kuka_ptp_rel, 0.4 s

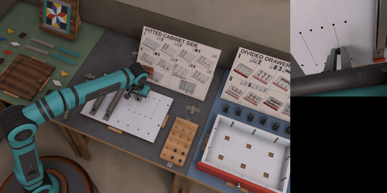R joints 44 7 97 0 76 -33, 534 -466 68, 0 0 -100, 20 98 0, 11. Camera -249 -678 1425, 51 11 -85, 21 -98 -1

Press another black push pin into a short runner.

PTP_REL {A1 -7.81, A2 -0.11, A3 0.58, A4 0.00, A5 -0.49, A6 7.81}
GRIP(0.2)
